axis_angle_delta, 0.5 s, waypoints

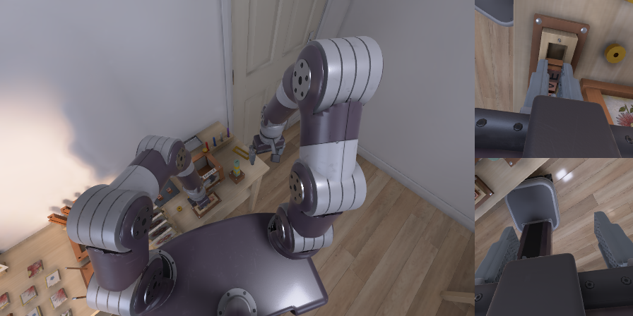R 347 -227 300, 0 0 -100, 0 -100 0, 94. L 326 58 51, 0 0 -100, 90 43 0, 16. Base. Camera 9 -20 902, 51 -15 -85, -28 -96 0

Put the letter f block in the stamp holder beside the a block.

right position: 0.0 0.0 0.0; rotation: -0.41 -0.91 -0.03 0.1
left position: 0.1 -0.4 -1.3; rotation: -0.52 -0.03 -0.85 0.1; gripper: 1.0
base: 0.0 0.0 0.0
